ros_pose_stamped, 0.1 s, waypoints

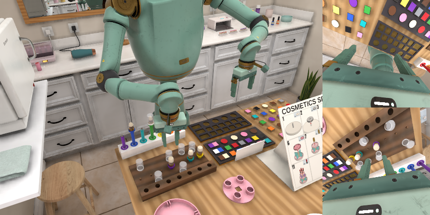R 427 -294 131, -1 0 -100, -44 -90 0, 35. L 377 162 171, -1 0 -100, 0 -100 0, 110. Base. Camera 951 -650 713, -71 44 -55, 56 83 -6
right_pose: {position: {x: 0.4266, y: -0.2939, z: 0.1311}, orientation: {x: -0.974, y: 0.225, z: 0.005, w: 0.000}}
right_gripper: {position: 0.0349}
left_pose: {position: {x: 0.3770, y: 0.1621, z: 0.1708}, orientation: {x: 1.000, y: 0.000, z: -0.004, w: 0.002}}
left_gripper: {position: 0.1100}
base: {forward: 0.0000, left: 0.0000, turn_left: 0.000}

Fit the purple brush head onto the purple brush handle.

right_pose: {position: {x: 0.4398, y: -0.3060, z: 0.1010}, orientation: {x: -0.984, y: 0.178, z: -0.001, w: -0.003}}
left_pose: {position: {x: 0.3773, y: 0.1619, z: 0.1709}, orientation: {x: 1.000, y: 0.000, z: 0.000, w: 0.000}}
base: {forward: -0.0003, left: 0.0000, turn_left: 0.001}
